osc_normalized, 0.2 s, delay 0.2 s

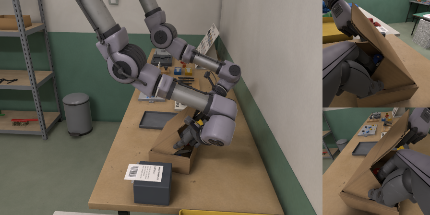R 325 -106 934, -66 1 -75, 0 100 1, 0, tips 16 38 124, 21 51 126, 5 51 125, -12 43 56, -28 40 51. L 339 107 932, -63 -4 -78, -4 100 -2, 3, tips 15 -40 124, 21 -57 125, 5 -57 126, -12 -43 56, -28 -40 51. Base. Camera 480 -883 1468, -24 86 -44, 96 27 0

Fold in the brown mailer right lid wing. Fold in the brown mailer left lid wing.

[0.000, 0.000, 0.000, 0.000, 0.000, 0.000, 1.00, -0.005, -0.006, 0.002, 0.000, 0.000, 0.000, 0.000, 0.000, 0.000, 0.000, 0.000, 0.000, 0.000, 0.000, 0.000, 0.053, 0.154, 0.090, -0.101, -0.125, 0.127, 0.38, 0.000, 0.050, 0.000, 0.006, -0.068, -0.004, 0.000, -0.049, -0.001, 0.000, 0.014, 0.030, -0.001, 0.003, 0.013, 0.000, 0.000, 0.000]
